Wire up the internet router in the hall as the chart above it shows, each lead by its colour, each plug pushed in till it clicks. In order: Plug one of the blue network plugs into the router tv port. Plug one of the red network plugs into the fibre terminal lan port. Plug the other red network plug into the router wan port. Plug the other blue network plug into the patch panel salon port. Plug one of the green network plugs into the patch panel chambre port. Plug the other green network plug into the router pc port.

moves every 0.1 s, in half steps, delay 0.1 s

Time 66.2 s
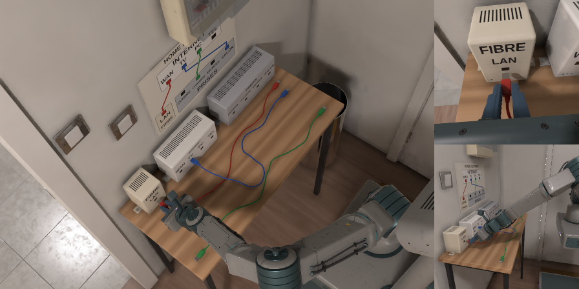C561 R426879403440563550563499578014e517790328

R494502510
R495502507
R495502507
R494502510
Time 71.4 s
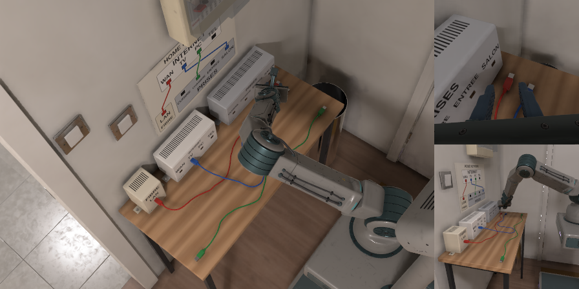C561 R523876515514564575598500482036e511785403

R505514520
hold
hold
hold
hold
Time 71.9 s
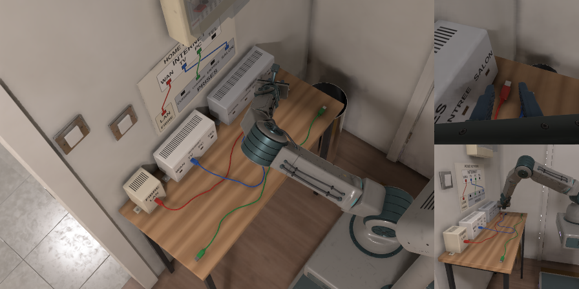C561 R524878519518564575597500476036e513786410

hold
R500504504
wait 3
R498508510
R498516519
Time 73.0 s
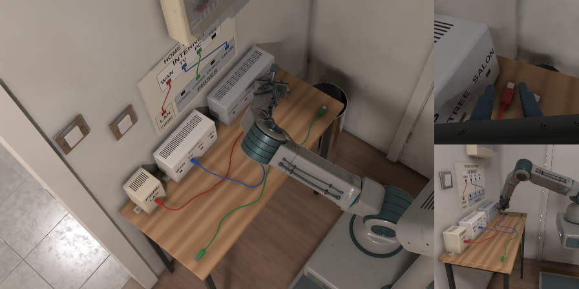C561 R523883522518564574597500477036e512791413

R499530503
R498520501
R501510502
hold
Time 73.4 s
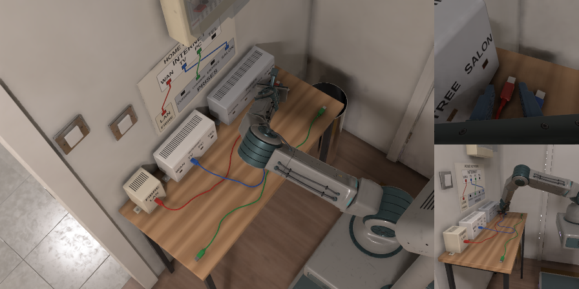C561 R523889523517564575598500479036e510798413

hold
R502502504500500500464
hold
hold
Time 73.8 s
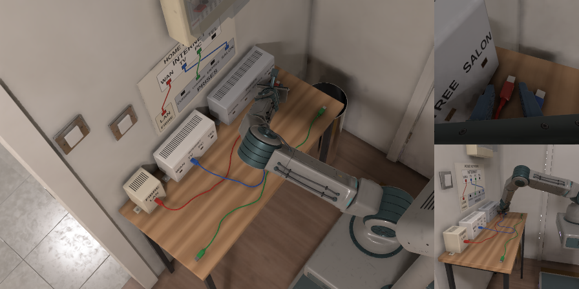C561 R523889523517564575598500479027e510798413

hold
hold
hold
R505486493500498500500
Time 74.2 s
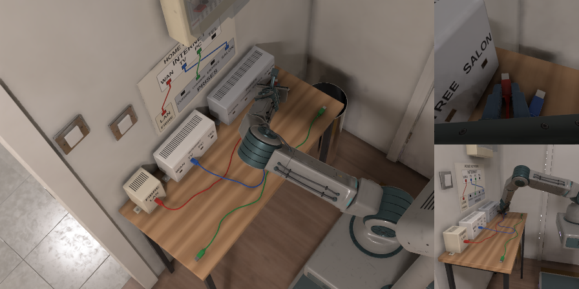C561 R523889523517564575598500479014e510798413

R511468481500494500500
R506448462500488500500
R497438444500482500500
R485442427500478500500
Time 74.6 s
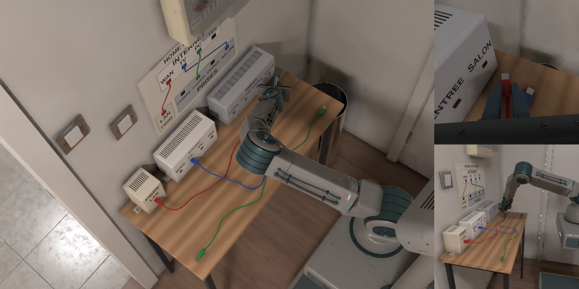C561 R524881517512564576599500485014e509794407

R473454420500476500500
R463468418500478500500
R458476416500478500500
R453482416500476500500
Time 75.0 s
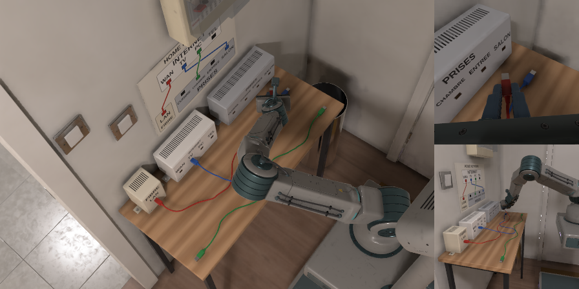C561 R518871499498564577600500502014e506787387

R449488416499476498500
R445492418498476501500
R445494418498476501500
R443498419500476500500
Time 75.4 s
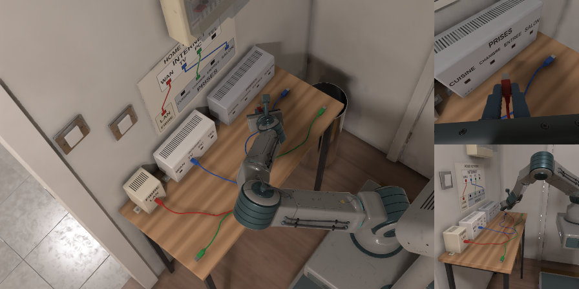C561 R506867480484564575598500520014e507785367

R441502419500478500500
R440504420500478500500
R438506421500476500500
R436508422500476500500
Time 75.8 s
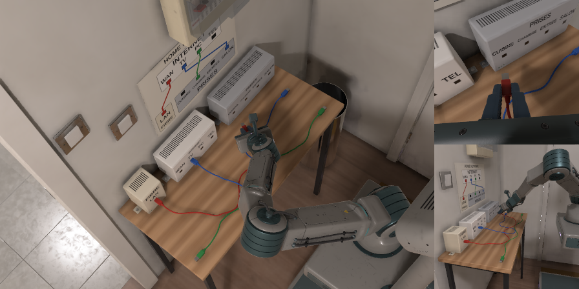C561 R493867462472564572593499537014e510784350

R435510425498476501500
R435512425498476501500
R431514426500476500500
R429516430500476500500
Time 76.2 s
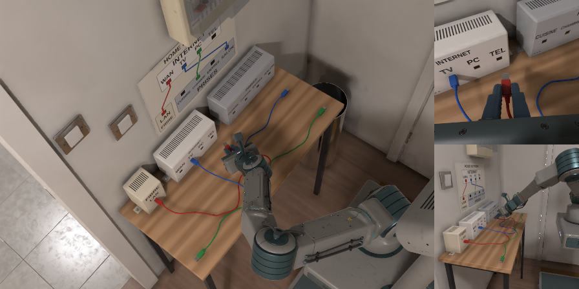C561 R479869445460564565585500553014e515784337

R428520433500476500500e521520446
R426524438498476501500e515526453
R420526445498476501500
R421530465500476500500
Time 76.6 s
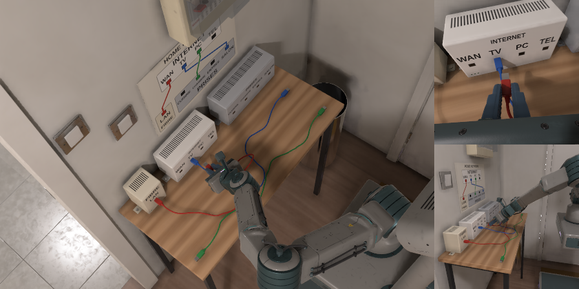C561 R463873430449564557574500567014e518789329

R425530483500478500500
R445526500498484501500
R466516512500492500500
R485510511
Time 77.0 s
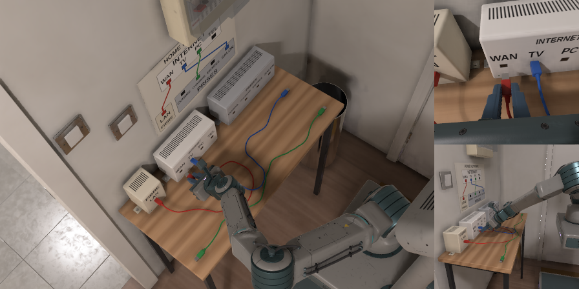C561 R448878427442564550565500576014e514794330

hold
R504502503
hold
hold
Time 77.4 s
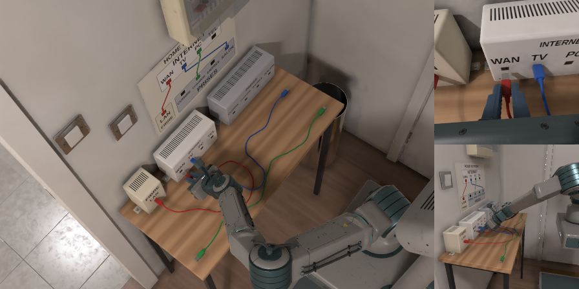C561 R447879428442564550564499577014e513796332

hold
R500502504
R497502508
R495502509
R494502510
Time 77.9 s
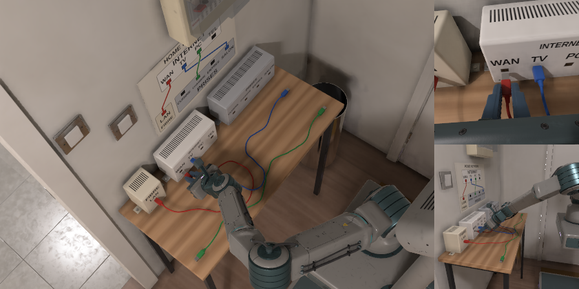C561 R446879428442564550564499577014e512796332

R494502510
R494502510
R493502508
R495502509
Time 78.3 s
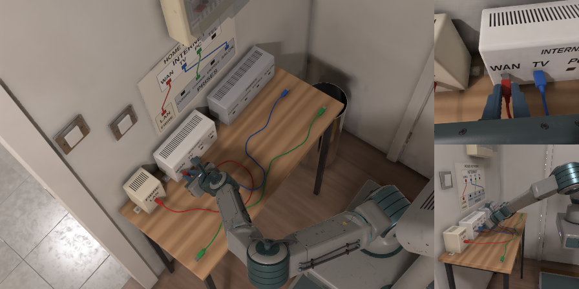C561 R444879430442564549564499577014e512795334

R494502510
R492502511
R492502511
R490502511
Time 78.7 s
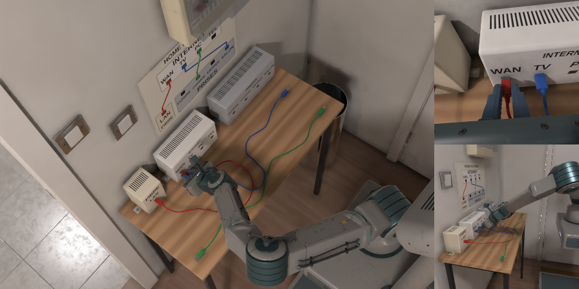C561 R443879431442565549564499577014e511795336

R487502515
R485502516
R492502511
R495502509
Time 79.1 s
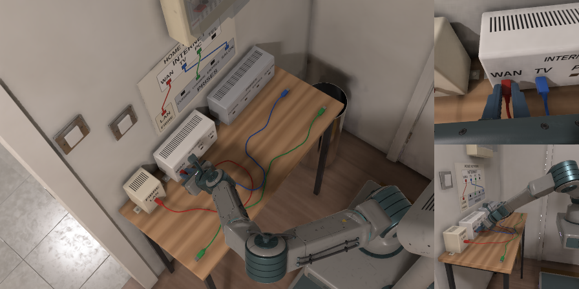C561 R442879431442565549564499577014e510794338

R500502504
R504502503
R507502501
R507502501
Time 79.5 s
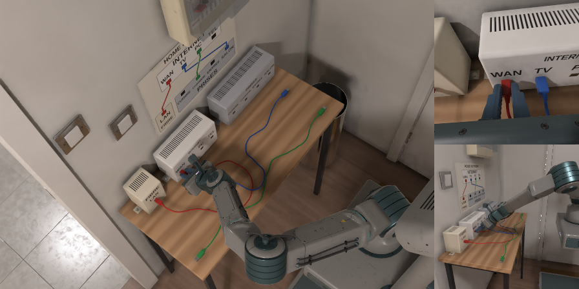C561 R442879431442565549564499577014e510795337

hold
R507500501500500500500
hold
R507500501500500500514
R505502502500500500509
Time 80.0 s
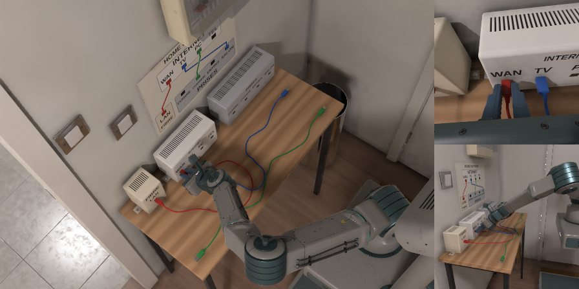C561 R442879431441564549564500577014e510795337

R502502504500500500511
hold
hold
R511494499
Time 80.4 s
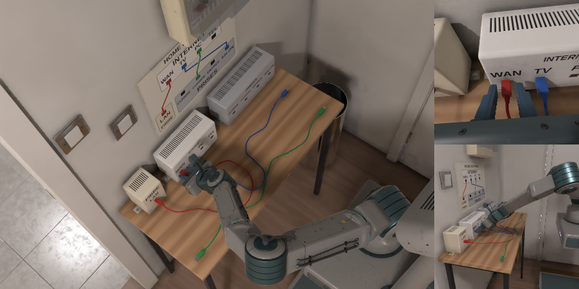C561 R442879431441564549564500577027e510795337

R526478494
R546468504500504500500
R566466526500510500500e523470478
R575476546500520500500e516478488
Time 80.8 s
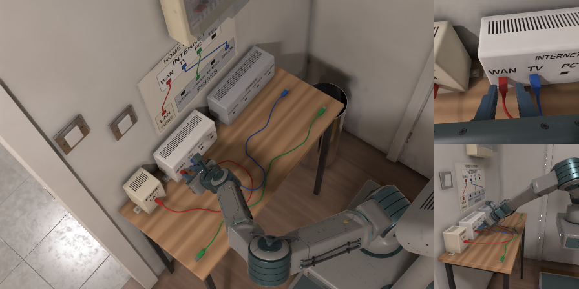C561 R447874431442564550564499576027e513791335

R577486559500530500503e512480497
R575494564500536500500e507480505
R575498568500538500500e503482512
R576500570500538500500e500484518
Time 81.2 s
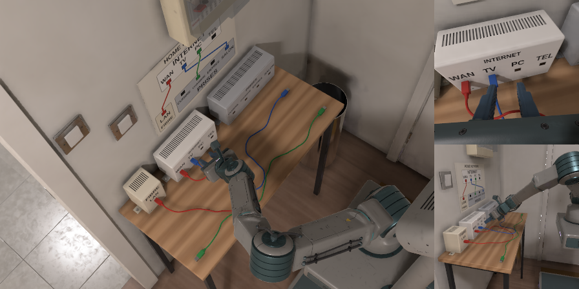C561 R463870442452564560578499562030e514786337

R573502569500538500500e498486523
R571504570499538498500e497486526
R569506571499538498500e496486533
R569506571500536500500e495484540
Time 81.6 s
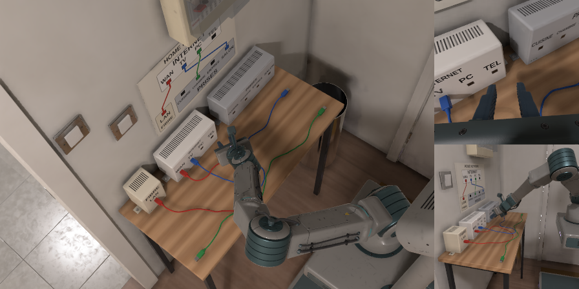C561 R479870457471564571593500538030e512784346

R572508572500538500500e497484544
R572508572500538500500e496488546
R569508571500536500500
R569508571500538500500
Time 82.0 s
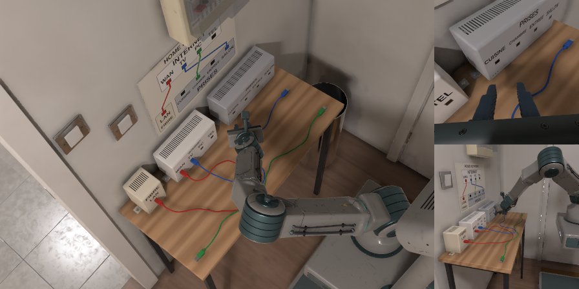C561 R494871472492564577599499511030e509781360

R568510572500538500500
R568510572500536500500
R568510572500536500500e513486574
R568512572500538500500e515488577
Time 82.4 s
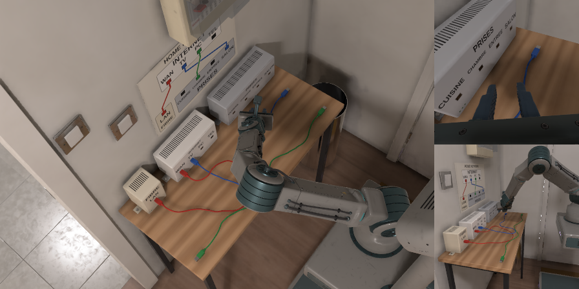C561 R509872487513564576599500483030e509779378

R567512574500538500500e513500574
R563516572500536500500e516504575
R559520572500536500500e519510577
R545522561500534500500e515516564
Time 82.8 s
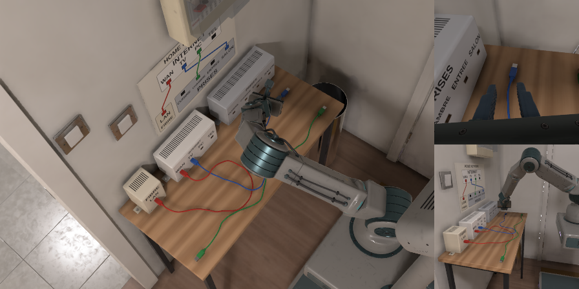C561 R523874502534563569590500456030e514778400

R523524544500528500500e511518546
R508518525500518500500
R503508512
hold
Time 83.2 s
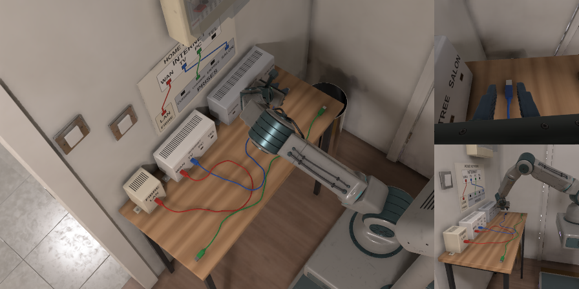C561 R529878512548563561579500438030e518783416

hold
R501504502
R505510506500502500500
R510518511500504500500
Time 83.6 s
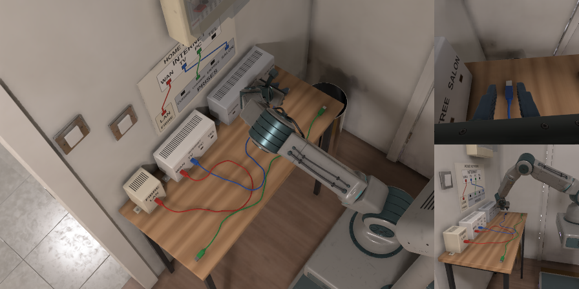C561 R529878512548563561579500438030e518783416

R510530511498508501500e494512501
R506538508498508501500e495516507
R504540505500506500500e489520501
R502538504500506500500
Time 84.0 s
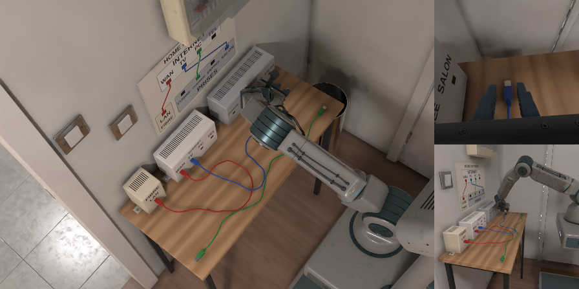C561 R531883514551564558575500434030e519786421

R501528502
R502518504
R501510502
hold
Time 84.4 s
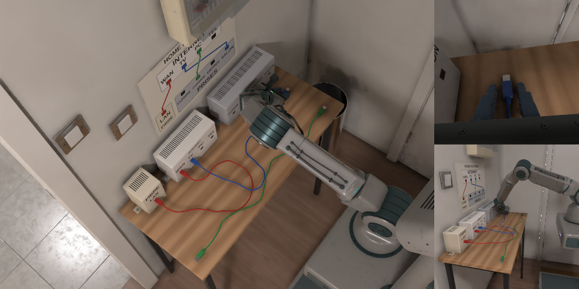C561 R531889514553563557574500432030e518791423

hold
R501502502500500500470
hold
hold
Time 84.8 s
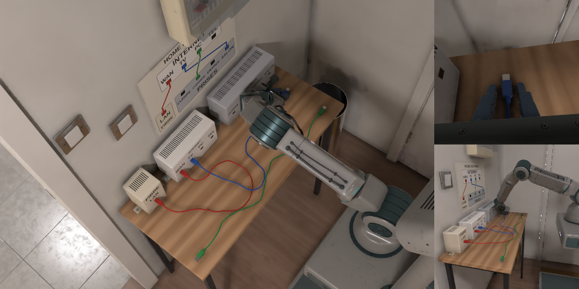C561 R531889514552563557574500432021e518791423

hold
hold
hold
R501500502500496500500
R502494499500492500500
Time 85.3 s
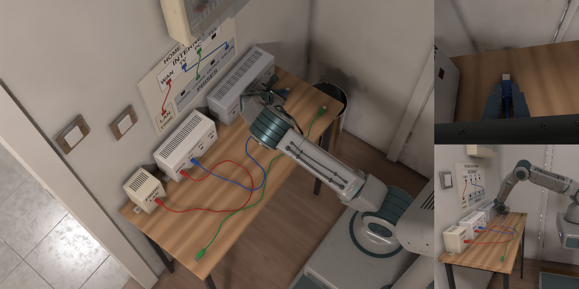C561 R531889514552563557574500432014e518791423

R503486501500480500500
R503482501500470500500
R502482499500464500500
R503482501500462500500
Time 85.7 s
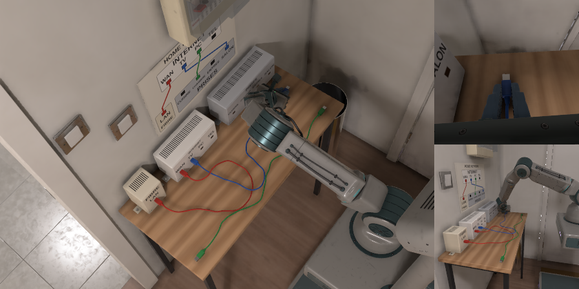C561 R531886514544563564582500443014e517787419

R503482501500462500500
R504484500500462500500
R504484500500462500500
R504482503500462500500e437598401
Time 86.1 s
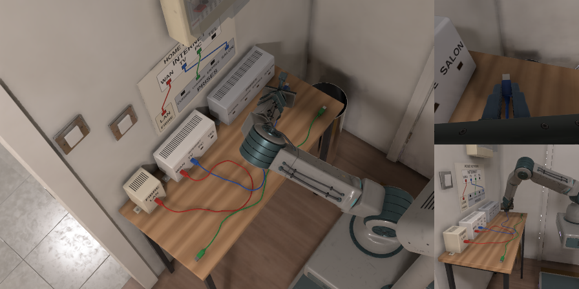C561 R532882514524564573595499469014e510790406

R503480505500462500500
R505480506501460502500
R504484509501460502500
R505486515501460502500
